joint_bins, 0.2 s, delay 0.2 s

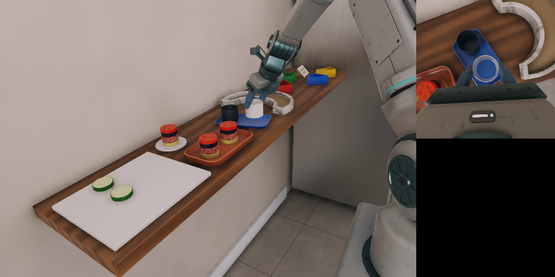R joints 54 39 9 90 22 26 132, 554 -452 77, 50 -16 -85, -31 -95 -1, 59. Torso joints 532. Camera 115 419 414, 54 -73 -43, -83 -56 -10

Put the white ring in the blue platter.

132 132 135 130 122 122 131 132 128
